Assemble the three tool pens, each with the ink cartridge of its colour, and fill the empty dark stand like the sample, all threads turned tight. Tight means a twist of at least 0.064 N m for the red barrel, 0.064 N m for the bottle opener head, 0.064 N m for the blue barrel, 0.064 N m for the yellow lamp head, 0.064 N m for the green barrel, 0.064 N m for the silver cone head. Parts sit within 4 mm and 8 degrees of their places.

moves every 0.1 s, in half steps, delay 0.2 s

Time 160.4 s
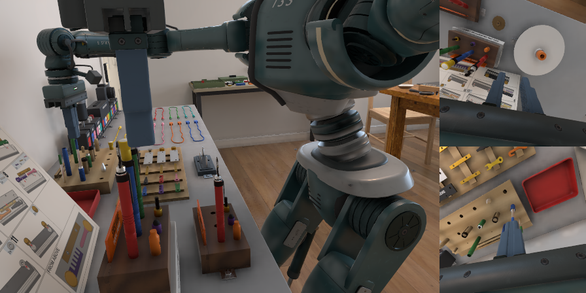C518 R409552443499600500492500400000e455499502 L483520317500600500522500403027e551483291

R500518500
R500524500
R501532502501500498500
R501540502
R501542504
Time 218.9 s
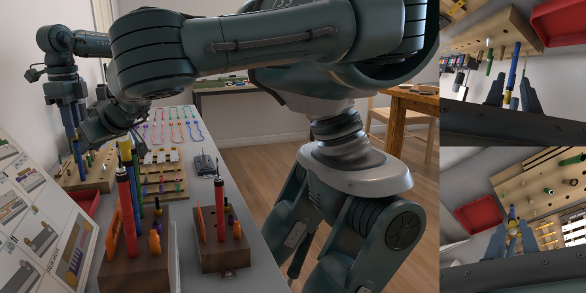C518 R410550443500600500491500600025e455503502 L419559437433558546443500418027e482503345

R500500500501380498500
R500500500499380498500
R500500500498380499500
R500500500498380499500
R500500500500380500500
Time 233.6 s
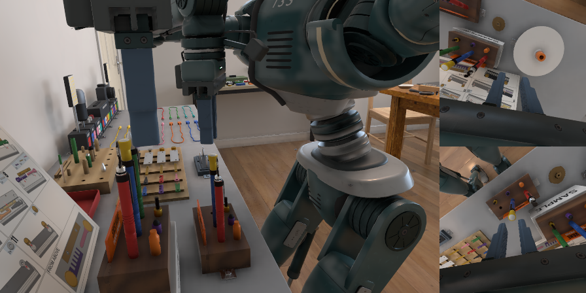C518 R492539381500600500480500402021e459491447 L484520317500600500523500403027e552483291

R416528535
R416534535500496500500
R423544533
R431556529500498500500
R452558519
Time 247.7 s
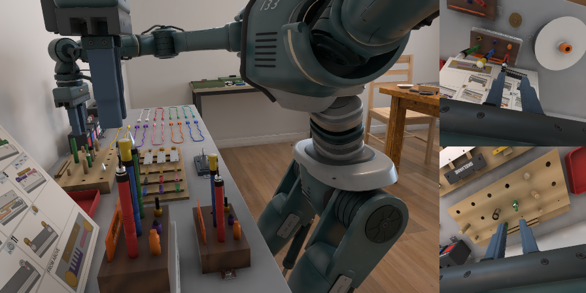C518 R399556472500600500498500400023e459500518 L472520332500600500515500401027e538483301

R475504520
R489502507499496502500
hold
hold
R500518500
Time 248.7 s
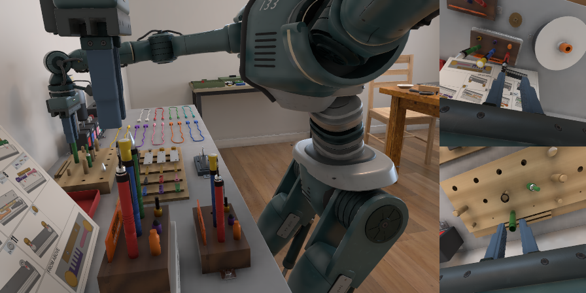C518 R391566478500600500510500400023e458504514 L472520332500600500515500401027e538483301

R500510500
R500506500
hold
hold
R500500500500500500477
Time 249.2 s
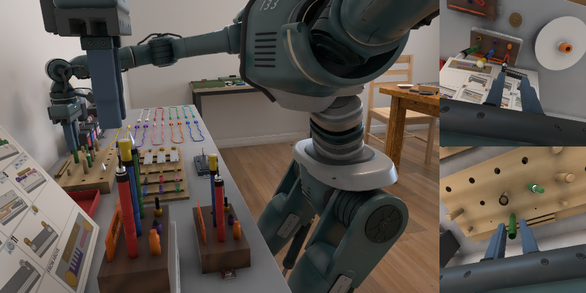C518 R391569478499600500510500400023e458506513 L472520332500600500515500401027e538483301

hold
hold
hold
hold
hold
hold
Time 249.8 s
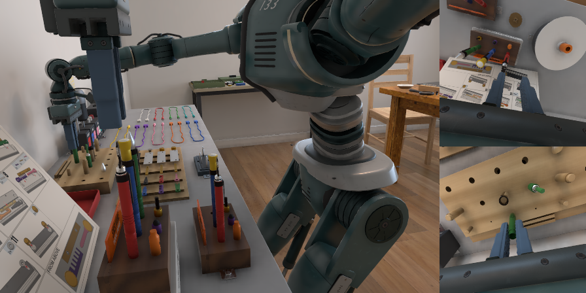C518 R391569478499600500510500400012e458506513 L472520332500600500515500401027e538483301

hold
R500478500500492500500
R500452500501484498500
R502428499500478500500
R505422497500474500500
R511438493500478500500
R517466484501482498500
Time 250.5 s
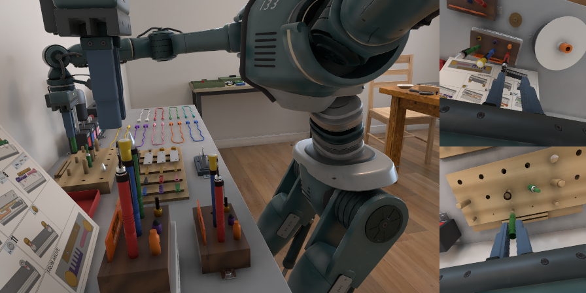C518 R392558478499600500522500403012e457502514 L472520332500600500515500401027e538483301

R535486473501482498500
R551494461500478500500
R551498461500478500500
R541500468499484498500
R522500482499492498500
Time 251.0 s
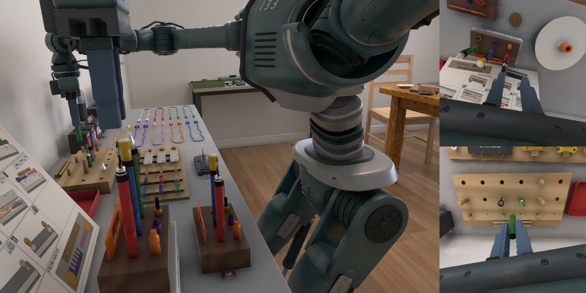C518 R400550471499600501541501409012e459497518 L472520332500600500515500401027e538483301

hold
hold
hold
R501516498
R501530496
R501538498
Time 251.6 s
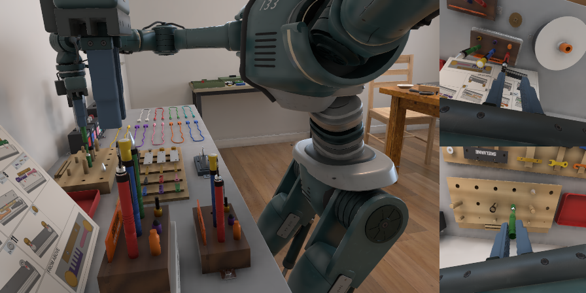C518 R404550468500600500546500411012e459498519 L472520332500600500515500401027e538483301

R501534498
R500524500
R500512500
R502508501
R500510500
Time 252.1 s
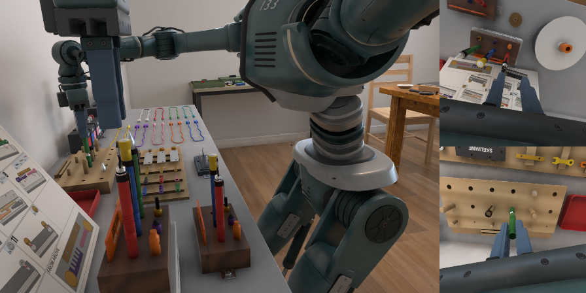C518 R405558467500600500546500411012e459501519 L472520332500600500515500401027e538483301

hold
hold
hold
R502510501500518500500
R502510501500542500500
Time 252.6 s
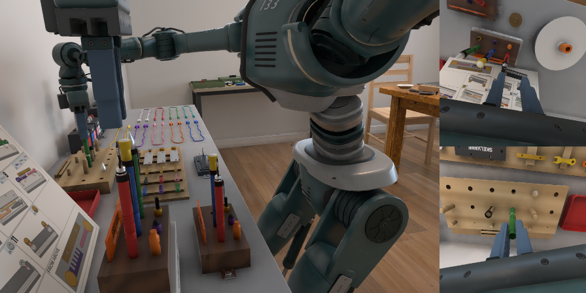C518 R405559467500600500546500411012e459501519 L472520332500600500515500401027e538483301

R502510501500574500500
R500510500500600500500
R500510500500614500500
R502512499500616500500e500500500
R502512499499616502500
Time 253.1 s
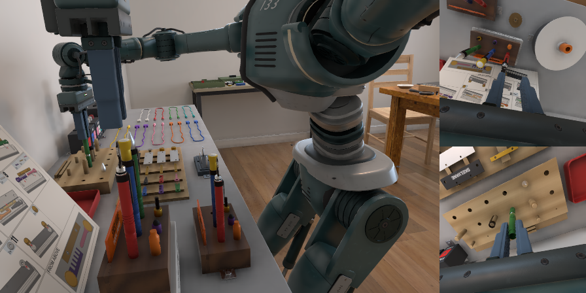C518 R404559468500600501487501401012e459502519 L472520332500600500515500401027e538483301

R501512498499616502500
R500512500498616499500
R502512501498616499500
R502512499500616500500
R501512498500616500500
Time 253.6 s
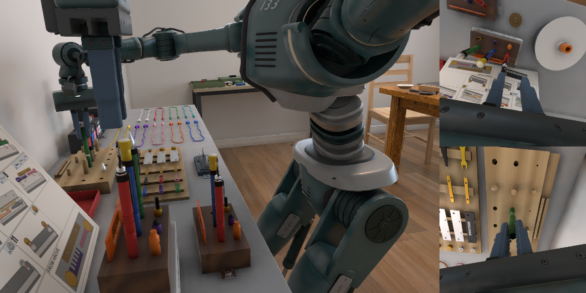C518 R405559468500600500407500463012e459502519 L472520332500600500515500401027e538484301

R500508500499616502500
R500508500499616502500
R500508500500616500500
R501508498500614500500
R501508498500614500500
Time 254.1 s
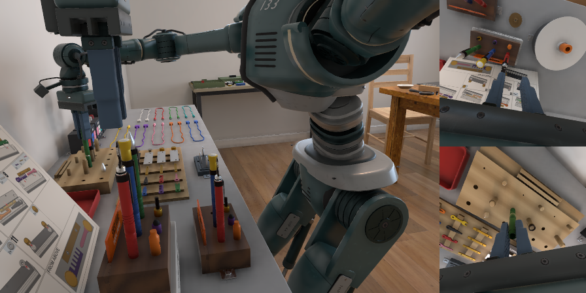C518 R405560468500600500423500563012e459503519 L472520332500600500515500401027e538484301

R500508500500616500500
R500508500500616500500e500502500
R501508498500616500500e500498500
R501508498500616500500
R501508498500616500500
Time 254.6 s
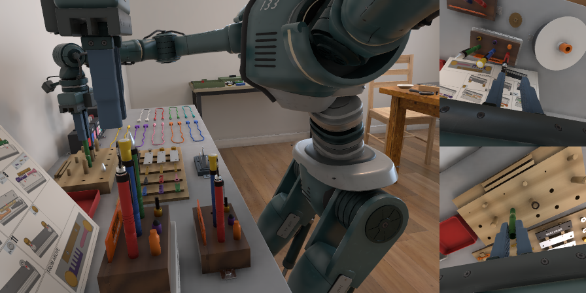C518 R405560468500600500528500596012e459503519 L472520332500600500515500401027e538484301

R501508498499616502500
R501508498499614502500
R500508500500614500500
R500508500500616500500
R501508498499616502500
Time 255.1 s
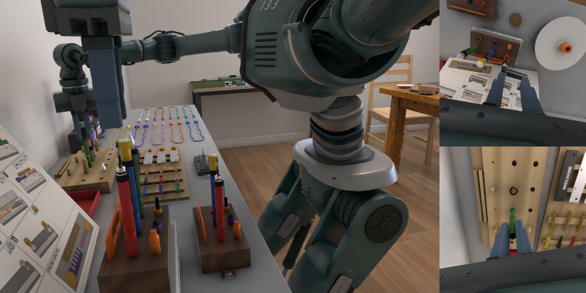C518 R405560468500600501597500523012e459504519 L472520332500600500515500401027e538483301

R501508498499608502500
R500508500498568499500
R500508500498526499500
hold
hold
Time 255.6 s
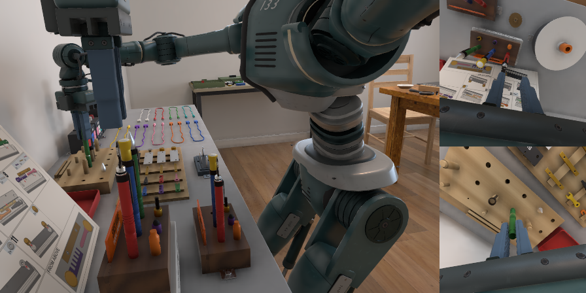C518 R405560468500600500588500453012e459505519 L472520332500600500515500401027e538483301

R501502498500500500510
R501498498500492500500
R500496500498450499500
R500496500499406498500
R500498500499384498500
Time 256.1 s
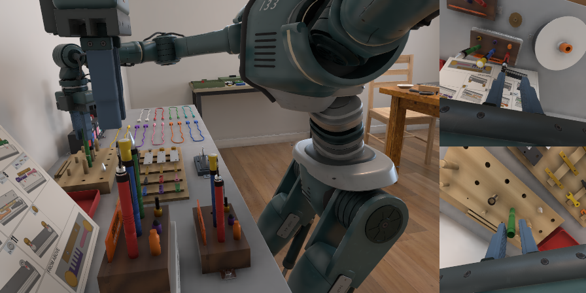C518 R405560467500600501591500458022e459505519 L472520332500600500515500401027e538484301

R498500499498380499500
R500500500500380500500
R500500500500380500500
R500500500498380499500
R500500500499380498500
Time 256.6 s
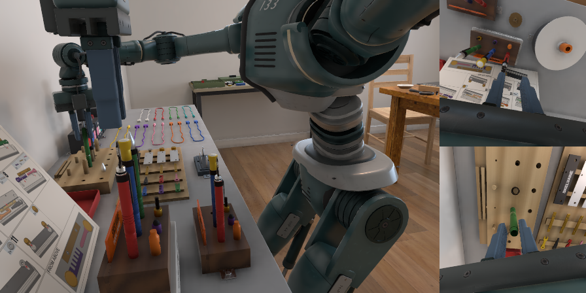C518 R405559467500600500581500559022e459504519 L472520332500600500515500401027e538483301

R500500500501378498500
R500500500500378500500
R500500500498380499500
R500500500498380499500e499488502
R500500500500380500500
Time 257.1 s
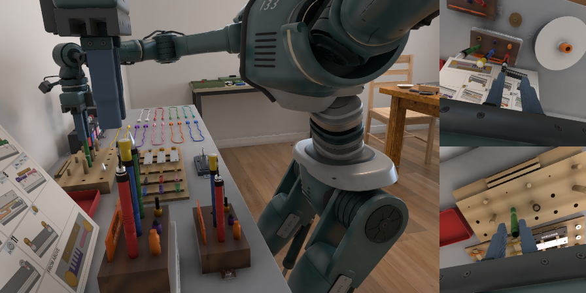C518 R405559467500600500472500596022e459504519 L472520332500600500515500401027e538483301

R500500500501380498500
R500500500499380498500
R500500500499380498500
R500500500500380500500
R500500500500380500500
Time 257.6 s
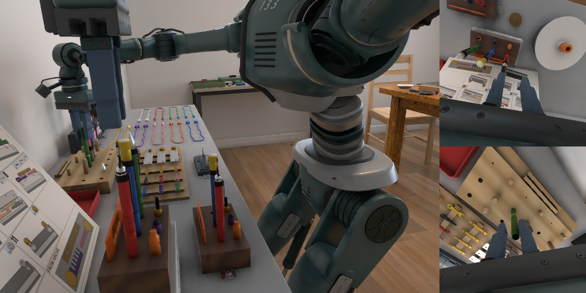C518 R405559467500600500404500528022e459502519 L472520332500600500515500401027e538483301

R500500500499378498500
R500500500499378498500
R500500500498380499500
R500500500500380500500
R500500500501380498500
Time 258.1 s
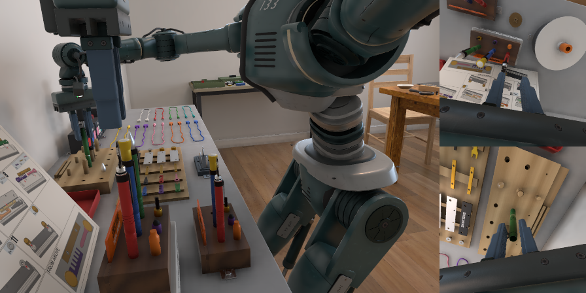C518 R405559467500600500433500426022e459502519 L472520332500600500515500401027e538483301

R500500500501380498500
R500502500499380498500
R500502500498388499478
R500500500500430500500
R500500500500474500500
